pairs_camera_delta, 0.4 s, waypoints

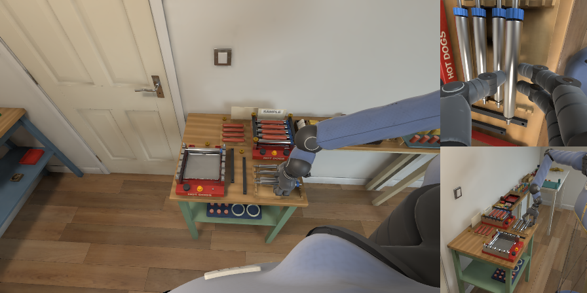R 263 167 901, 2 40 92, -4 92 -40, 16, tips 0 -23 176, 15 15 178, -15 15 177. Base. Head -19 51. Camera 868, -1 -63 -78

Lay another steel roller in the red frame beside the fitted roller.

position x=-93 y=-67 z=-21 rotation rx=+0.4 ry=+0.0 rz=+0.0 grip=-15 thumb thumb_x=+0 thumb_y=+22 thumb_z=-9 index index_x=+0 index_y=-17 index_z=-8 middle middle_x=+0 middle_y=-17 middle_z=-7 | base forward=+0 left=+0 turn_left=+0.0
